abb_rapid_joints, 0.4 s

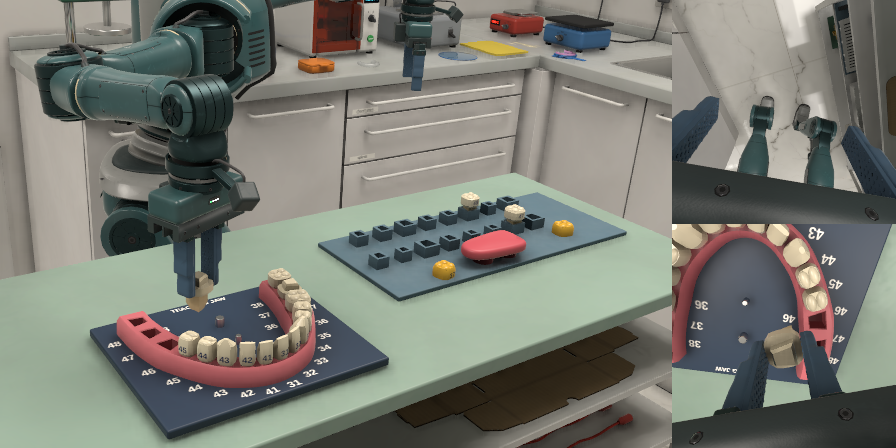R joints 91 123 -83 75 -93 99 -11, 78 -732 109, -1 1 -100, -61 -80 0, 30. L joints 98 32 -84 98 -82 99 -113, 454 112 159, 0 0 -100, 0 -100 0, 110. Torso joints 362. Base. Camera 156 -1611 560, 8 92 -39, 100 -7 5
T_ROB_R: MoveAbsJ [91.3,123.2,-82.6,75.3,-93.0,98.8,-10.9], vmax, fine, tool0;
T_ROB_R: g_MoveTo 29.8;
T_ROB_L: MoveAbsJ [97.9,32.1,-84.0,98.2,-81.8,99.1,-112.9], vmax, fine, tool0;
T_ROB_L: g_MoveTo 110.0;
Set_torso [362.1];
Set_base [0.0,0.0,0.0];

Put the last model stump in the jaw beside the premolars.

T_ROB_R: MoveAbsJ [91.4,123.0,-82.4,67.9,-94.4,98.2,-13.6], vmax, fine, tool0;
T_ROB_R: g_MoveTo 0.0;
T_ROB_L: MoveAbsJ [98.1,32.1,-83.9,98.1,-81.7,99.2,-112.9], vmax, fine, tool0;
Set_torso [360.6];
Set_base [0.1,0.0,0.0];
